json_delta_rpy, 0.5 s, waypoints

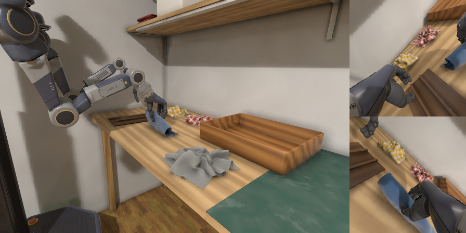R 549 -69 818, 0 0 -100, 97 25 0, 10, tips 15 31 125, 21 57 126, 4 56 126, -12 57 122, -28 51 109. L 553 171 868, 0 -1 -100, -99 13 -1, 30, tips 15 -24 124, 24 -69 126, 7 -69 125, -10 -40 66, -22 -39 59. Base. Camera 226 -893 1070, 44 86 -27, 89 -46 1

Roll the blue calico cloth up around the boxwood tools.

{"right": {"position": {"x": 0.0, "y": 0.0, "z": 0.3}, "grip": 0.00, "thumb": {"thumb_x": 1.1, "thumb_y": 16.3, "thumb_z": -5.0}, "index": {"index_x": 0.0, "index_y": -9.0, "index_z": -3.0}, "middle": {"middle_x": 0.5, "middle_y": -4.2, "middle_z": -1.8}, "ring": {"ring_x": 0.0, "ring_y": -2.6, "ring_z": -0.9}, "little": {"little_x": 0.2, "little_y": 0.4, "little_z": -0.2}}, "left": {"position": {"x": -0.1, "y": 0.0, "z": 0.0}, "thumb": {"thumb_x": 0.1, "thumb_y": 0.2, "thumb_z": 0.0}, "index": {"index_x": 0.0, "index_y": -0.1, "index_z": 0.0}, "middle": {"middle_x": 0.0, "middle_y": -0.1, "middle_z": 0.0}, "ring": {"ring_x": 0.0, "ring_y": 0.0, "ring_z": 0.1}, "little": {"little_x": 0.4, "little_y": -0.1, "little_z": -0.5}}}
